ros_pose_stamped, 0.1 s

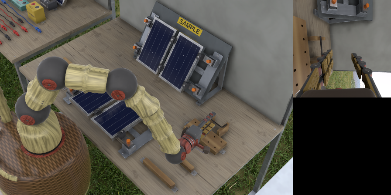R 661 -359 147, 97 18 -17, 18 -1 98, 50. Base. Camera -280 -1014 1475, 45 52 -73, 75 -66 0
pose: {position: {x: 0.6614, y: -0.3590, z: 0.1473}, orientation: {x: 0.500, y: 0.581, z: 0.503, w: 0.399}}
gripper: {position: 0.0500}
base: {forward: 0.0000, left: 0.0000, turn_left: 0.000}

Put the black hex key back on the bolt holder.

finished: true
